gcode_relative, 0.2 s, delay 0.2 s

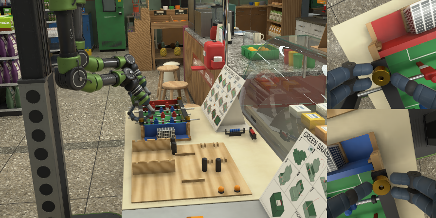R 355 16 892, -1 -1 -100, -98 18 1, 24, tips 0 -21 130, 12 20 130, -12 20 131. L 355 375 891, -1 0 -100, 89 -45 -1, 24, tips 0 21 129, 12 -20 131, -12 -20 131. Base. Camera 340 -1878 1559, 6 95 -31, 100 -8 -4

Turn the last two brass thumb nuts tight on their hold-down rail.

T1 G91 G1 X-0.4 Y-0.1 Z0.1 A0.0 B0.1 C10.6 S15.1
T1 M100 (thumb) 0.0 4.8 0.1
T1 M100 (index) 0.0 -4.4 0.1
T1 M100 (middle) 0.0 -4.4 0.2
T2 G91 G1 X0.0 Y0.0 Z0.0 A0.4 B0.2 C10.6 S15.0
T2 M100 (thumb) 0.0 -4.9 0.1
T2 M100 (index) 0.0 4.5 0.1
T2 M100 (middle) 0.0 5.1 0.1
